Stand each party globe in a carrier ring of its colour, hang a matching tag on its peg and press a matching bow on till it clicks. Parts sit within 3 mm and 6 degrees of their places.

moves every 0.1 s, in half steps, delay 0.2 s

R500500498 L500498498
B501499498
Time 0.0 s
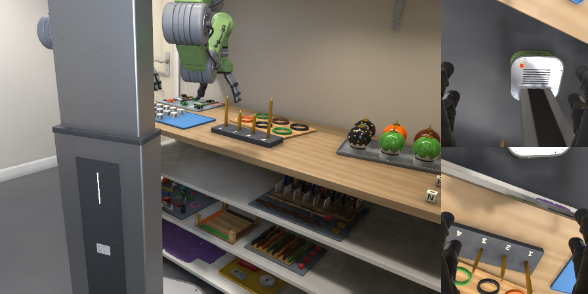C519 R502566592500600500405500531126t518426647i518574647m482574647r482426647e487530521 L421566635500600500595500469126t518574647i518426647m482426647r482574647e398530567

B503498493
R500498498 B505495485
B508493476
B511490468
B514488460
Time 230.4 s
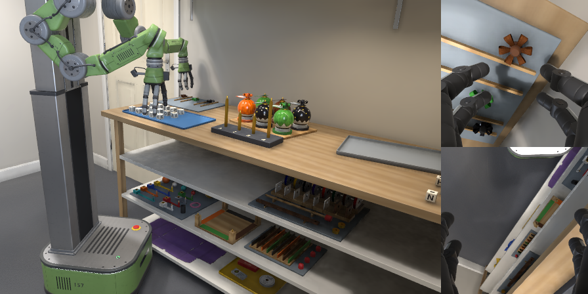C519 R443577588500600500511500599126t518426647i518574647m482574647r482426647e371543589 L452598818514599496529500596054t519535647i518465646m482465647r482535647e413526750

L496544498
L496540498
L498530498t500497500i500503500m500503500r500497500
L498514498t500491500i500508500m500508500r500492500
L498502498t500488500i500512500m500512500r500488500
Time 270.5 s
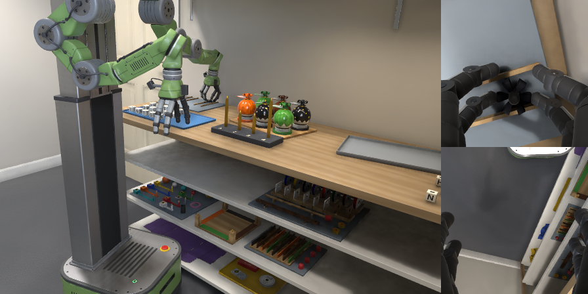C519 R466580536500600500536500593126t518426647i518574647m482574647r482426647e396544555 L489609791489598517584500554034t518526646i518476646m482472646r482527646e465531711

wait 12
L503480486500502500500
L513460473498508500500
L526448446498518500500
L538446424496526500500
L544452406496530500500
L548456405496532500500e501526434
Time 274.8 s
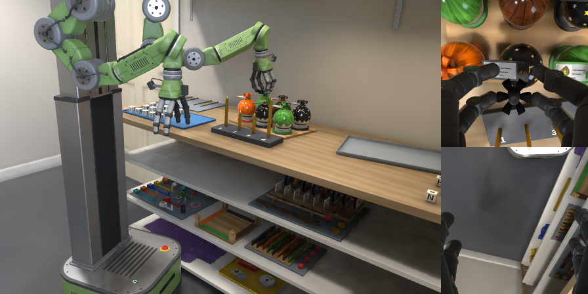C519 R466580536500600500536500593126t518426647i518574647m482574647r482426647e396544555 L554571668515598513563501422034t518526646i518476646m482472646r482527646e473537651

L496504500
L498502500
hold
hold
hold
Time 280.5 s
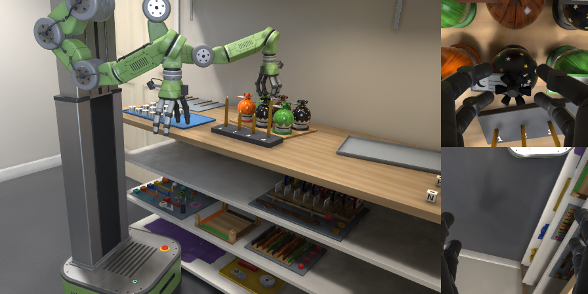C519 R466580536500600500536500593126t518426647i518574647m482574647r482426647e396544555 L560576670504600503562500422042t518528647i518471647m482470647r482530646e483534654

Lt500497500i500502500m500501500r500499500
Lt500498500i500502500m500502500r500499500
Lt500496499i500507499m500507499r500494499
Lt500499500i500501500m500501500r500500501
L498502500t500496499i500505499m500505499r500496499
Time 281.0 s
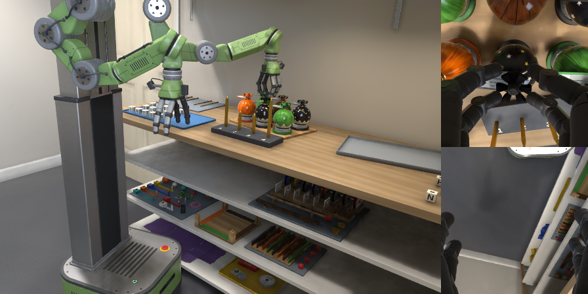C519 R466580536500600500536500593126t518426647i518574647m482574647r482426647e396544555 L560576670500600500563500422026t518521647i518479646m482478646r482522646e486531656

L500506500t500501501i500497501m500498501r500501501
L498510502
L498512502
L496514500m500499500
L496518500
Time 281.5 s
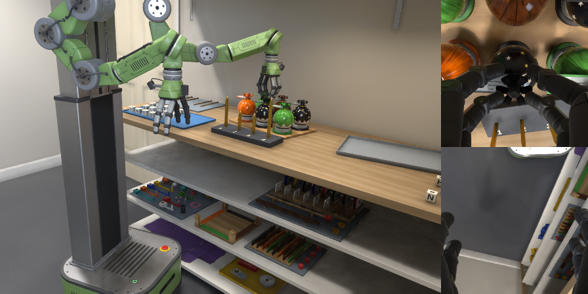C519 R466580536500600500536500593126t518426647i518574647m482574647r482426647e396544555 L560577670500600500563500422023t518520647i518481647m482481647r482520647e486531656

L498518500m500497501
L498518500r500503501
Lm500496502
Lr500504502
L496512500
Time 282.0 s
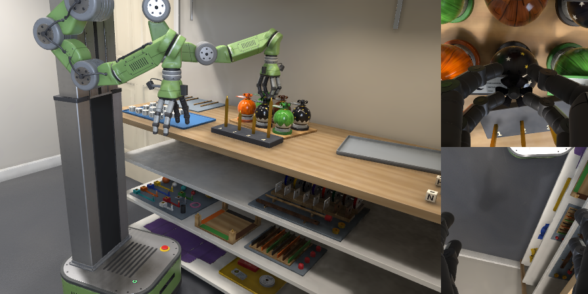C519 R465580536500600500536500593126t518426647i518574647m482574647r482426647e396544555 L560578670500600500563500422025t518520647i518480647m482481645r482518645e486532656

L496502500m500496503r500505503
L498494500m500495503
L498486500r500506503
L496484500m500495502r500506502
Lm500499500r500502500
Lm500502499r500498499
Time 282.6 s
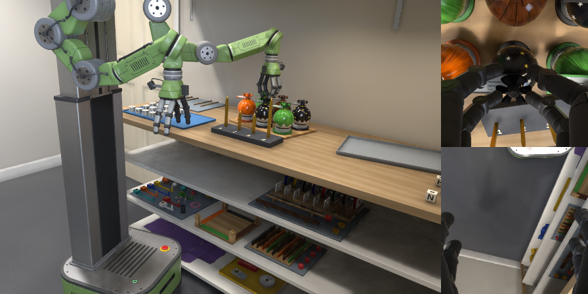C519 R466580536500600500536500593126t518426647i518574647m482574647r482426647e396544555 L560577670500600500563500422025t518520647i518480647m482478648r482523648e486531656

hold
Lm500502499r500497499
L497490494500498498500
L492474481501498494500r500499499
L484458462503500488500t500505500i500495500m500496500r500504500
L474448441504500482500t500510500i500490500m500490500r500510500
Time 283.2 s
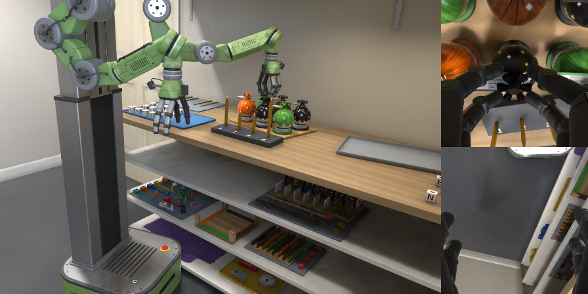C519 R466580536500600500536500593126t518426647i518574647m482574647r482426647e396544555 L560576670500600500563500423025t518520647i518480647m482479647r482521647e486531656

L468446424504500478500t500515500i500485500m500485500r500515500
L467446416505500476500t500516500i500483500m500483500r500517500
L467446412505500476500t500512500i500486500m500487500r500514500
L467446412505500476500
L467446414505500476500
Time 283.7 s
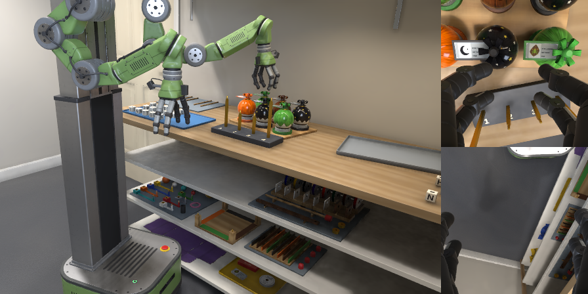C519 R466580536500600500536500593126t518426647i518574647m482574647r482426647e396544555 L554563655517599503563492423055t518536647i518465647m482465647r482535647e474533648

L467448414505502476500
L468450418505502476500e467514472
L472456425504500478500e474512475
L476464439502500482500e480506480
L483472456501500488500e487502487
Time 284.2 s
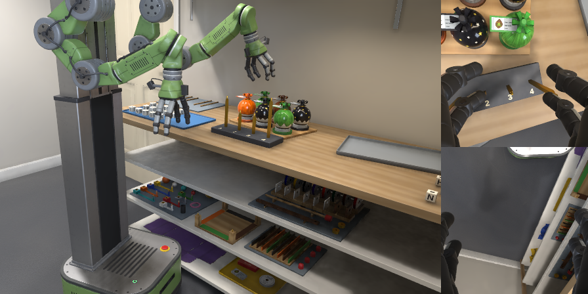C519 R466580536500600500536500593126t518426647i518574647m482574647r482426647e396544555 L547551635536593507560483422069t518542647i518457647m482458647r482543647e462537641

L489484475501500494500e493500491
L493492489e496500496
Le498500498
hold
hold
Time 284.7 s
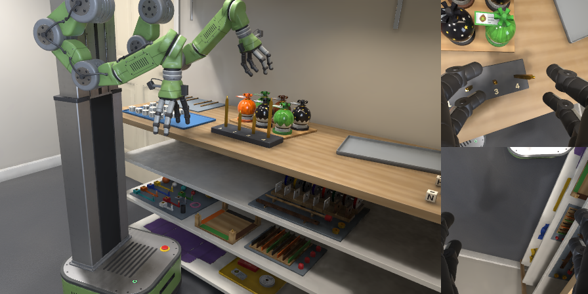C519 R466580536500600500536500593126t518426647i518574647m482574647r482426647e396544555 L543544623547588509558477422069t518542647i518457647m482458647r482543647e458538637

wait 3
L500500502
hold
hold
L498498500500500498500
hold
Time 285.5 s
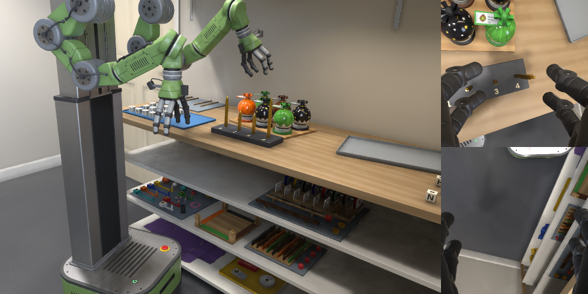C519 R466580536500600500536500593126t518426647i518574647m482574647r482426647e396544555 L543544623547588509558478421069t518542647i518457647m482458647r482543647e459538637

hold
hold
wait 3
L496498502
hold
hold
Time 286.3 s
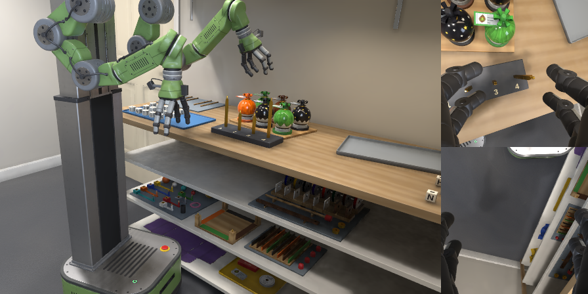C519 R466580536500600500536500593126t518426647i518574647m482574647r482426647e396544555 L543544623547588509558477421069t518542647i518457647m482458647r482543647e458538637

hold
hold
hold
hold
hold
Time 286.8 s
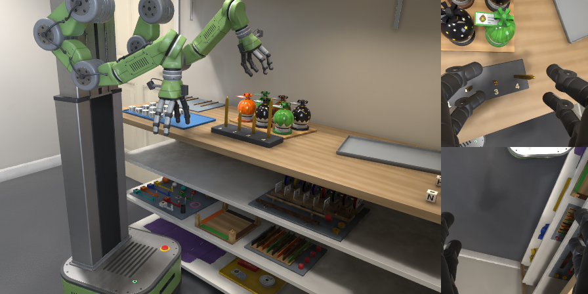C519 R466580536500600500536500593126t518426647i518574647m482574647r482426647e396544555 L543544623547588509558477421069t518542647i518457647m482458647r482543647e458538637

done
